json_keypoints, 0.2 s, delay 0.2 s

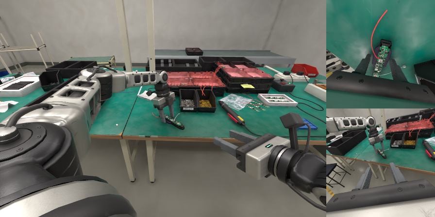R 414 141 912, 26 90 -36, 96 -28 0, 52. L 494 453 767, 2 -26 -97, 100 6 0, 55. Camera 101 65 1192, 57 61 -56, 73 -68 0
{"right": {"points": [382.6, 33.7, 954.9, 379.3, 151.3, 911.8, 448.4, 131.2, 911.7]}, "left": {"points": [492.3, 484.3, 883.3, 531.8, 455.3, 767.6, 457.1, 451.0, 767.3]}}

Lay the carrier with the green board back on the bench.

{"right": {"points": [382.4, 33.7, 955.1, 379.1, 151.3, 912.0, 448.2, 131.2, 911.9]}, "left": {"points": [486.0, 481.1, 934.7, 525.6, 452.0, 819.1, 450.9, 447.7, 818.8]}}
